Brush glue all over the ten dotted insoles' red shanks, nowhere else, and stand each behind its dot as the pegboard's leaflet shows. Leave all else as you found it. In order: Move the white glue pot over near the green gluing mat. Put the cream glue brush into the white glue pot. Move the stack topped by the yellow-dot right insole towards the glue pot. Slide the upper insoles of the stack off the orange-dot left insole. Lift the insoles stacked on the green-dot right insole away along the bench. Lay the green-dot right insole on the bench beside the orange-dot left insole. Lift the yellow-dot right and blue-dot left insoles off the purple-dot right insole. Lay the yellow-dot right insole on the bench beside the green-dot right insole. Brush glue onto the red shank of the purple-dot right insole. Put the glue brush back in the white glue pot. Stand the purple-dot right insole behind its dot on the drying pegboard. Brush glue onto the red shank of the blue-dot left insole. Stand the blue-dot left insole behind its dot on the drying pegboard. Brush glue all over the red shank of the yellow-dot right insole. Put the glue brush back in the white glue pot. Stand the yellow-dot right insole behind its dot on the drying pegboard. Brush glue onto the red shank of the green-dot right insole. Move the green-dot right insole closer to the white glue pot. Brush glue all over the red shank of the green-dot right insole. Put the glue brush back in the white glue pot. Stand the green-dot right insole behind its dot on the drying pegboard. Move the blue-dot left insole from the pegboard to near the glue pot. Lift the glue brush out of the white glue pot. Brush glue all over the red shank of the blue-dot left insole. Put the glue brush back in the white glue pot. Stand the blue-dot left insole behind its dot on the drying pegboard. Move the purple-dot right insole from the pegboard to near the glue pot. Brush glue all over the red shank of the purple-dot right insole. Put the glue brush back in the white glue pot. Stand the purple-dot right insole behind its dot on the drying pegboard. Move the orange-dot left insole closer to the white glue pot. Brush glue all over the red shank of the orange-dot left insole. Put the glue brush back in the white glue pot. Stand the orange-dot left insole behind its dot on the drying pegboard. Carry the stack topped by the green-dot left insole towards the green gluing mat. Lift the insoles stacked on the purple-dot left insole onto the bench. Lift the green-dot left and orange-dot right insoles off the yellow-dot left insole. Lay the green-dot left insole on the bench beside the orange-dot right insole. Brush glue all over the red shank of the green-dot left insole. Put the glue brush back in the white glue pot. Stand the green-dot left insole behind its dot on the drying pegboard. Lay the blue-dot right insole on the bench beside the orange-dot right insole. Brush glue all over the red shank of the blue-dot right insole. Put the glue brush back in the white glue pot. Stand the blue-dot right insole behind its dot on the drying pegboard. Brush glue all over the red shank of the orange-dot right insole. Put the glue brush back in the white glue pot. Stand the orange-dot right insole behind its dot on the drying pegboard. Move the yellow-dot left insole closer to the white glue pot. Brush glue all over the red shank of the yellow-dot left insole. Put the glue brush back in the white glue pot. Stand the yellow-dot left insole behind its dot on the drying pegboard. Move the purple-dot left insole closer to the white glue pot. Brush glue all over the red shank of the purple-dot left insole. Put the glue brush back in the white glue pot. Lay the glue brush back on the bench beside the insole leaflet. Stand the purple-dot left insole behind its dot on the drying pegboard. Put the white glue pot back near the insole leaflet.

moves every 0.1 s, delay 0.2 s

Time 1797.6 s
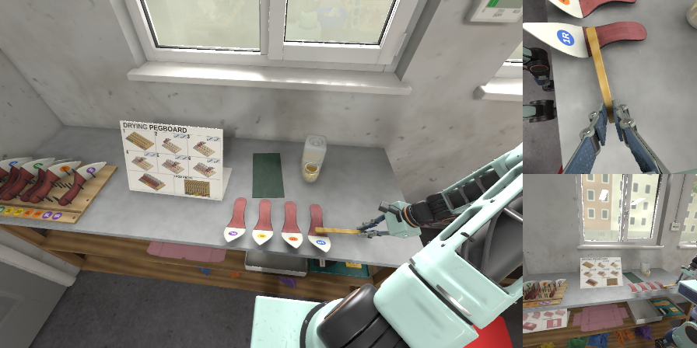C549 R598686339462591519506482598013e603542297 E506549

R476500502
R487502502
R499503501500500500500
R511502499
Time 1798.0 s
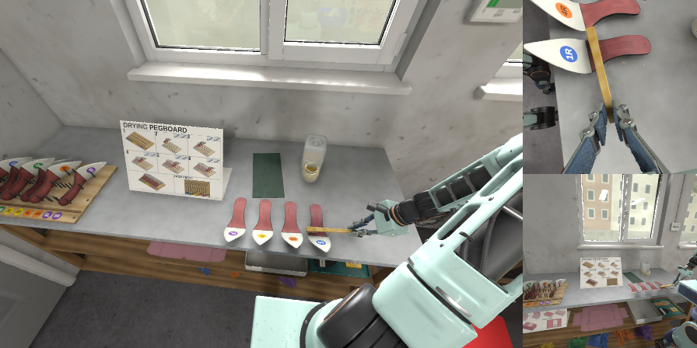C549 R588685339463591519506482598013e600539297 E506549

R520500498500500499500
R524500498
R521500498500500499500
R504498499
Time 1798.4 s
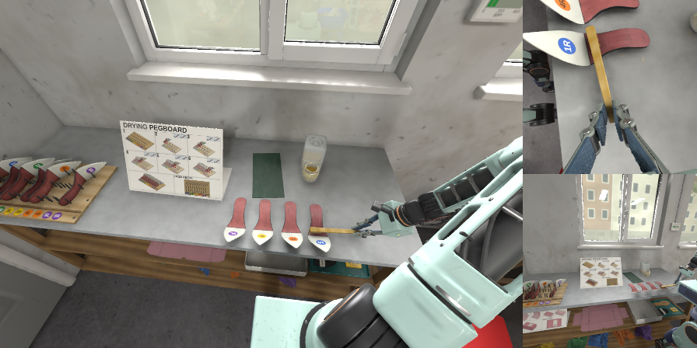C549 R593686339463591519505482598013e601540297 E506549

R484496501
R474498503
R476501502
R486502501
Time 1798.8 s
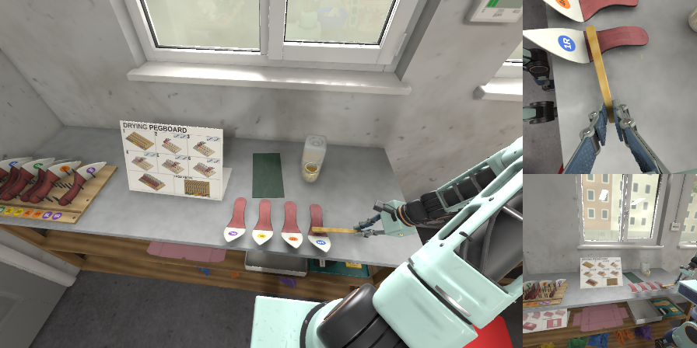C549 R593685339464591519505482598013e601540297 E506549

R498502500500500500500
R511501499
R520500498
R523501497500501499500
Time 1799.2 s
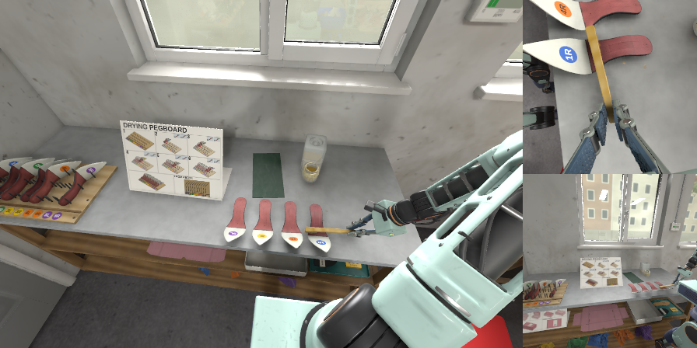C549 R589686339464592518505482598013e600539298 E506549

R521500498
R511492514502500499500
R500484532e490495506
R496486541491500500500e477503531
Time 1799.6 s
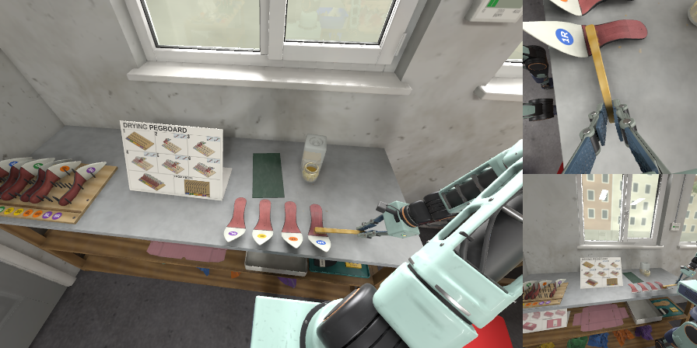C549 R598686339465592519506482598013e602540297 E506549

R498494542478500502500e469520554
R500498533477500501500
R500500515488500499500
hold
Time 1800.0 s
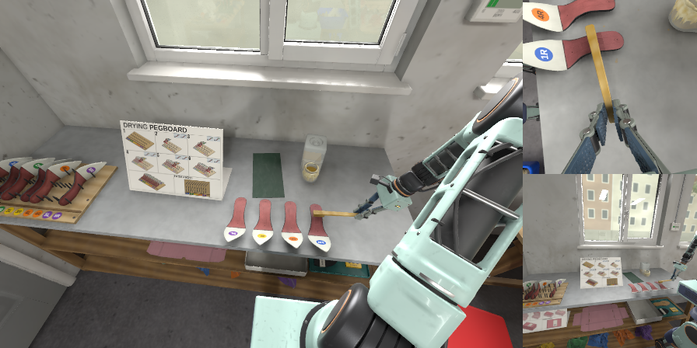C549 R597681356464593501505501600013e593543309 E506549

hold
hold
R500492501
R499482502
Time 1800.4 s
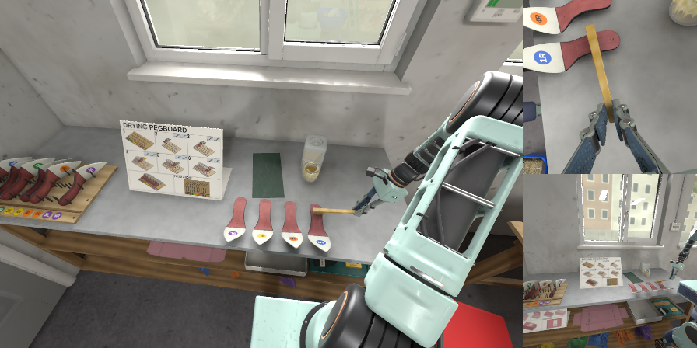C549 R597681358465594496506506600013e589547316 E506549

R493473512500499497500
R487468523501498494500
R484466530501497492500
R483466531501497492500
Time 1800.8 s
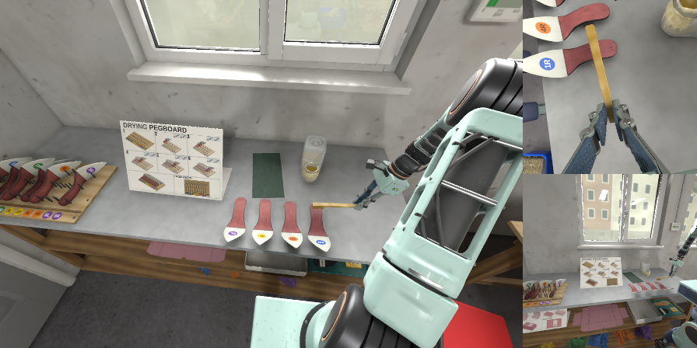C549 R595672362468595497505505600013e585542315 E506549

R483466533501497491500
R483467533502498491500
R483467533502498491500
R483466532501497491500
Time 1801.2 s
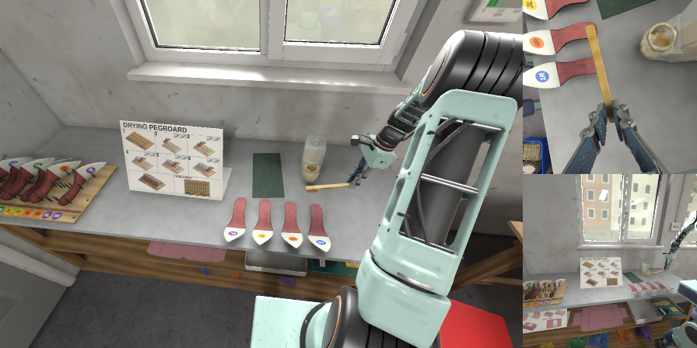C549 R587657376481598497501503600013e571534315 E506549

R483466533501497491500
R482467533501497492500
R483467531501497492500
R484469530501497492500
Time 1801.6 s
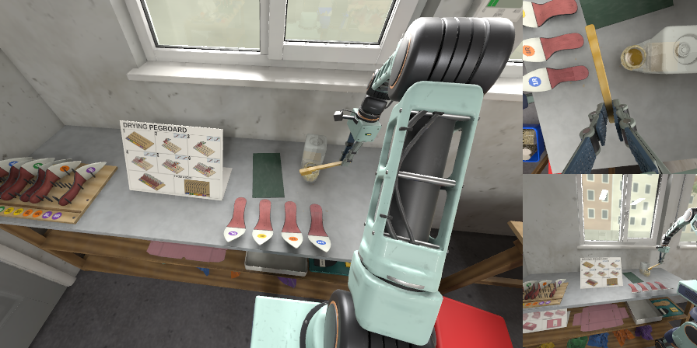C549 R580642390494600499497501600013e559531317 E506549

R488477523501498493500
R493486515501499496500
R497492507
R499497502500500499500
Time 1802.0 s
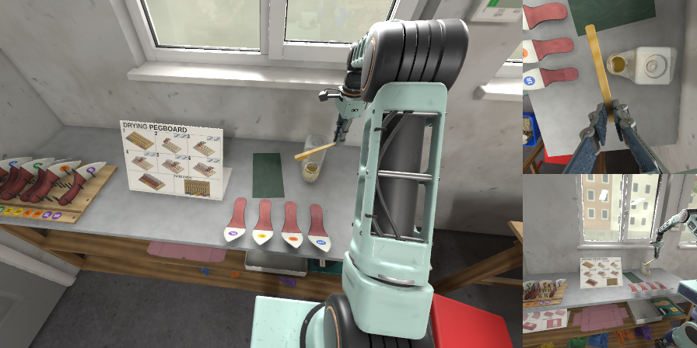C549 R573630401505600500493500600013e551532319 E506549

hold
R500501500500500500500
R501501500500500500500
R500500501500500495500
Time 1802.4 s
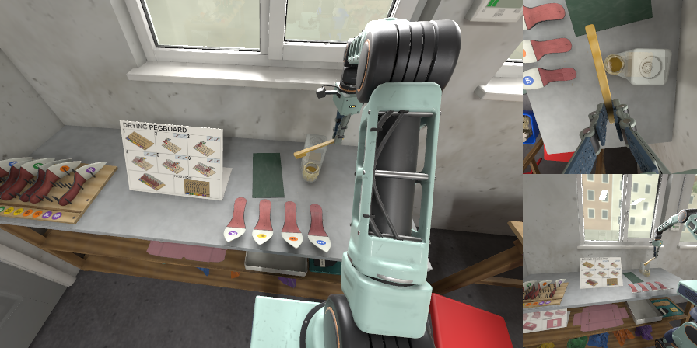C549 R573629403507600501493500600013e549533320 E506549

R498499504501500490500
R496499506501500485500
R496499507501500482500
R496500507501500481500
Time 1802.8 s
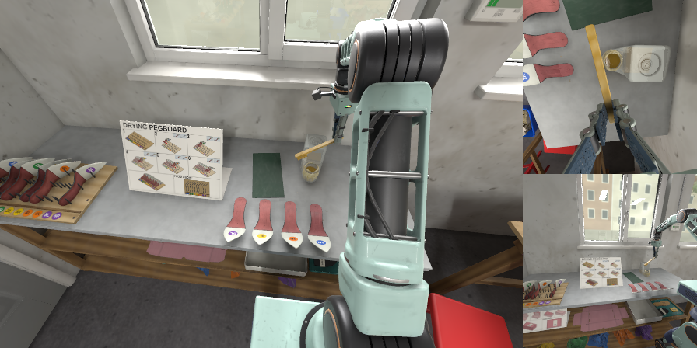C549 R572629404516599502493499600013e546533320 E506549

R496500507501500481500
R497499506501500481500
R497499507501500481500
R496499507501500481500
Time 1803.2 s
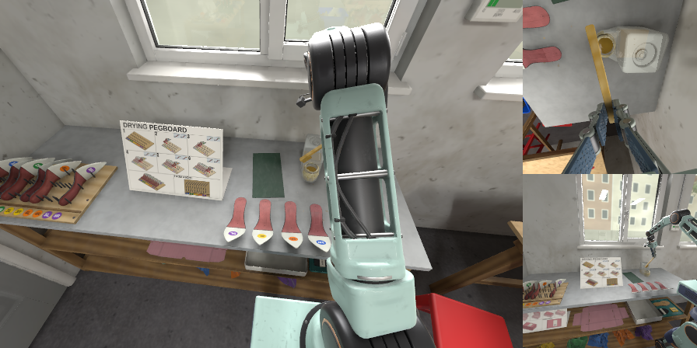C549 R571629407543590503493500600013e533535321 E506549

R496500507501500481500
R496501506501500482500
R496504506501500483500
R496513504501500490500
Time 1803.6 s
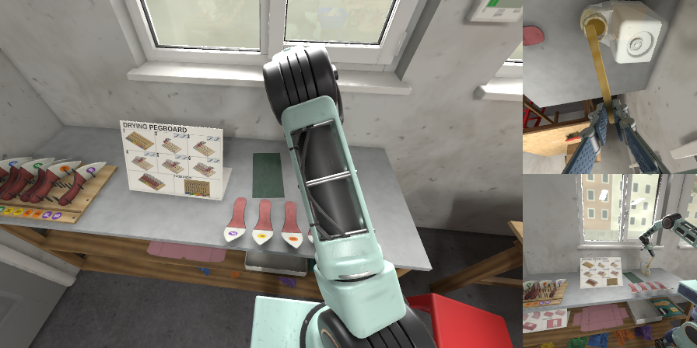C549 R570628409567574505493500600013e519542324 E506549

R496522501
R498525500500499501500
R500524500500499504500
R501523500500500506500e511503506
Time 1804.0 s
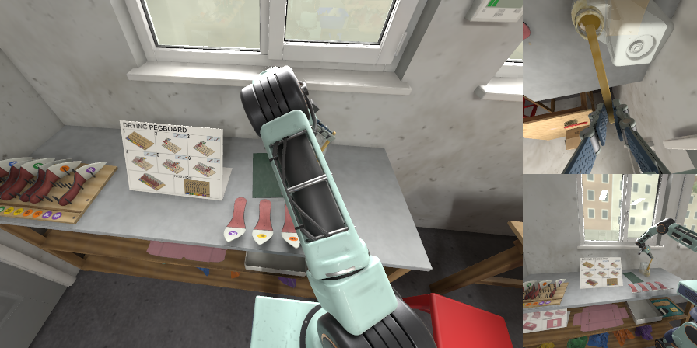C549 R568635411575565506493499600013e511551327 E506549

R504522500500500507500
R505520500500500508500
R506517500499500508500
R507513500499500508500
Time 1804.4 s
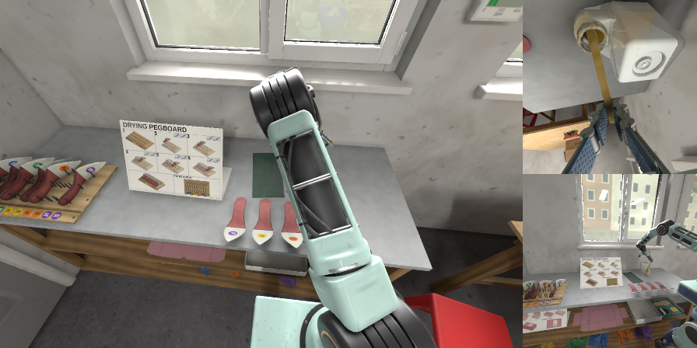C549 R569645411570571506493499600013e514553329 E506549

R509511500500500509500
R510509500500500509500
R510508501499500509500
R508508501499500507500
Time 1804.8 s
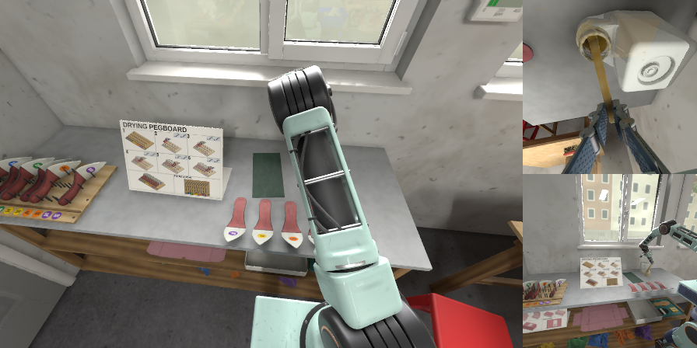C549 R572651411560580505493499600013e521552331 E506549

R507507500500500506500
R504504500
R501501500500500501519
R499500500500500500500
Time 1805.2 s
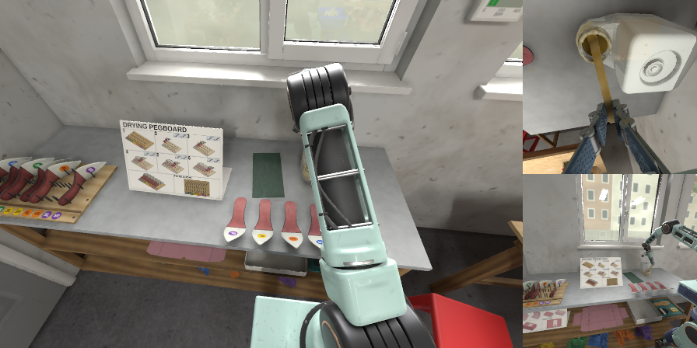C549 R576654411552585504493500600013e528551332 E506549

hold
hold
hold
hold
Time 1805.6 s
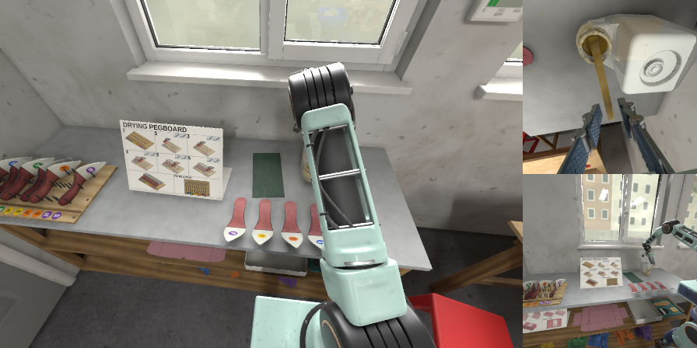C549 R575654411551586504493499600032e529551332 E506549

hold
hold
R500499500
R496493500
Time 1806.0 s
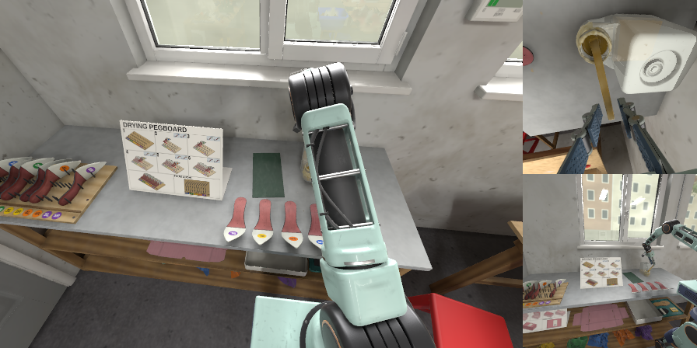C549 R575654411551586504493499600032e529551332 E506549

R493486499500500501514
R494478500499500508500
R499476500499500516500
R509482501498500524500
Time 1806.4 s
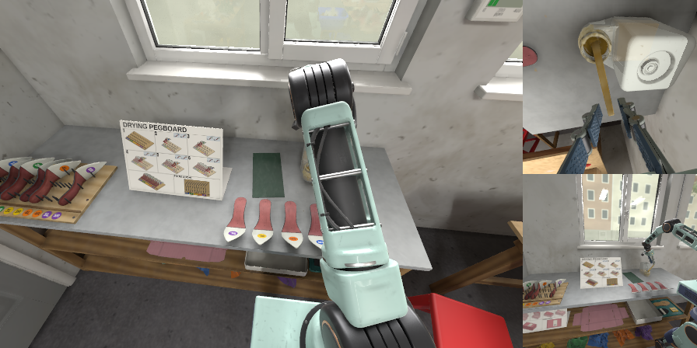C549 R573650411550587504493500600035e529549331 E506549

R514491502498500529500
R517500503498500531500
R516506503498500530500
R513507502499500524500
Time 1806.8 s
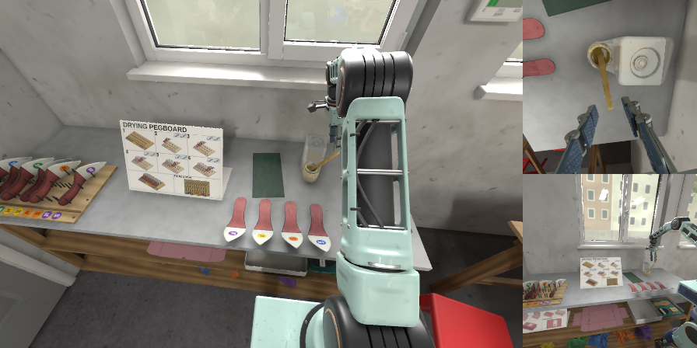C549 R577643412516599501493500600046e547544329 E506549

R508506501500500515500
R503503500500500507500
hold
R500501500500500501500
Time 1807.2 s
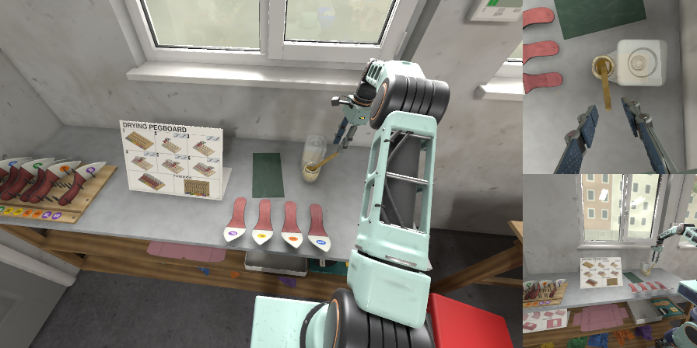C549 R581646413486599499493500600046e566554331 E506549

hold
hold
hold
R500507499500500499490
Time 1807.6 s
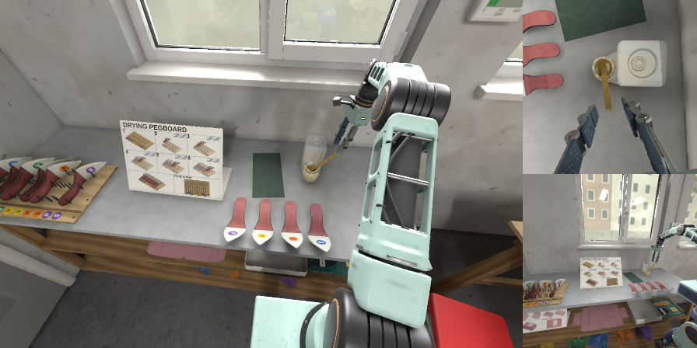C549 R581646413484599499493500600046e568555332 E506549

R500514498
R499519498500500500500
R498520499
R497519499
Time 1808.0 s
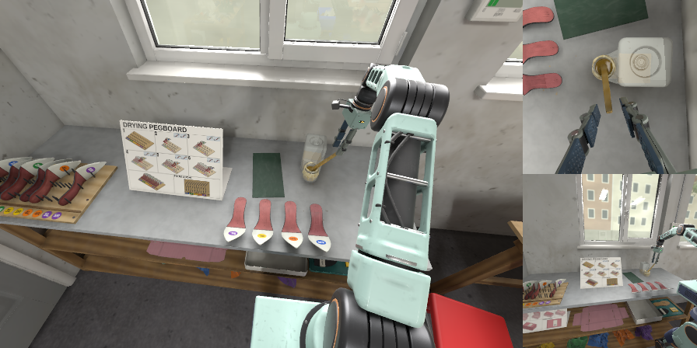C549 R581650412485599499493500600036e568556332 E506549

R497517500
R498509501
R500503500
hold
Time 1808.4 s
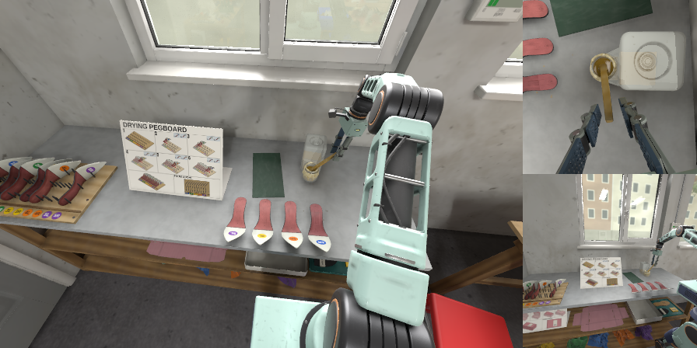C549 R580658412485599498493500600036e568558333 E506549

hold
hold
R500500500500500500474
hold
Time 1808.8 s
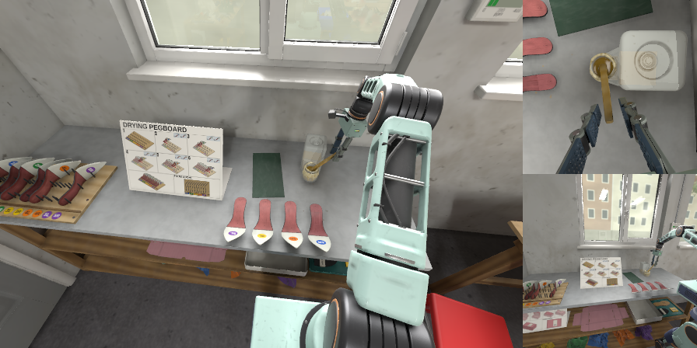C549 R580658412485599499493500600036e568558333 E506549

hold
hold
hold
hold
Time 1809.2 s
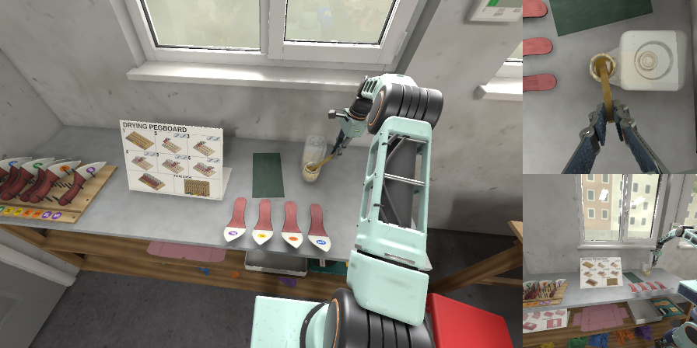C549 R580658412485599499493500600013e568558333 E506549

R500500500500500500496
hold
hold
hold
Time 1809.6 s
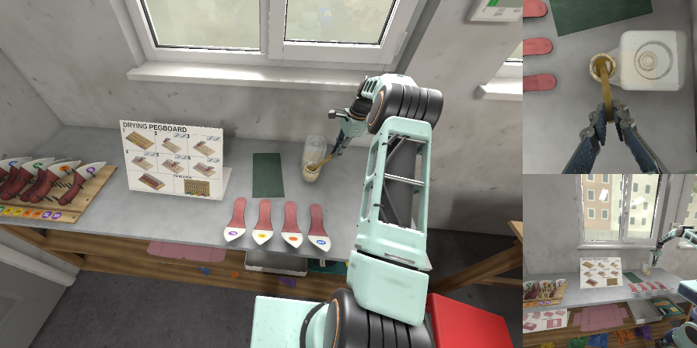C549 R580658412485599499493500600013e568558333 E506549

hold
R496495500500500496500
R492490500500500492500
R489487500501500490500
